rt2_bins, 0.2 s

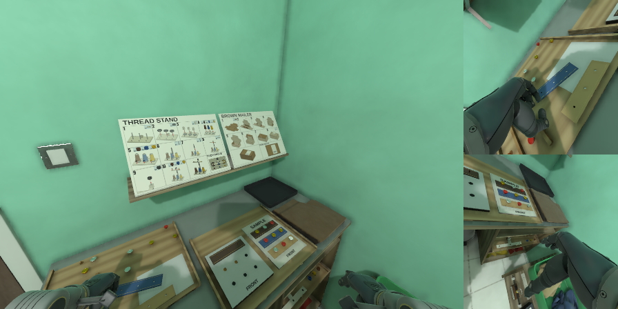R 345 -363 107, 5 -4 -100, 95 -31 6, 96, tips 15 -12 123, 21 106 124, 4 106 125, -13 107 122, -28 104 102. L 449 327 54, 0 0 -100, -100 -4 0, 8, tips 17 -31 106, 18 -64 108, 7 -43 74, -10 -40 66, -21 -40 59. Base. Camera 125 -10 636, 94 -10 -33, -10 -99 0

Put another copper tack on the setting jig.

0 128 128 128 128 128 128 0 128 128 128 128 128 128 128 128 128 128 128 128 128 128 128 117 165 129 127 127 136 234 128 128 128 128 128 128 128 128 128 128 128 128 128 128 128 128 128 128
